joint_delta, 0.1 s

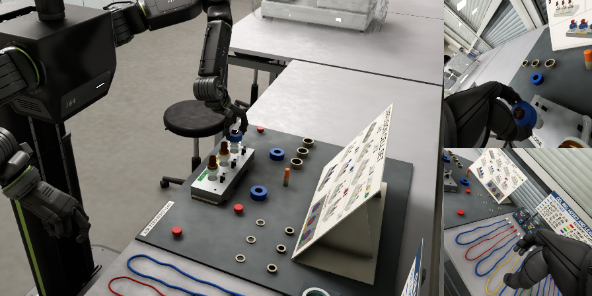R joints 119 112 -114 136 78 -63 11, 362 -370 1026, 0 0 -100, 97 26 0, 42, tips 13 12 105, 20 66 105, 5 67 105, -8 33 55, -18 33 50. L joints 115 41 -147 124 61 -79 152, 430 284 911, -1 1 -100, -42 -91 0, 40, tips 12 -12 104, 21 -64 105, 5 -64 105, -9 -36 47, -18 -35 43. Torso joints 749. Base. Camera 858 -802 1602, -33 77 -54, 91 41 3

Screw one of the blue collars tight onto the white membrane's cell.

R500500500500500500500501t500501500i500500500m500500500r500500499l500500500 L485496499492490504507486t501477495i498511498m500511497r500500500l500500500 B500500500
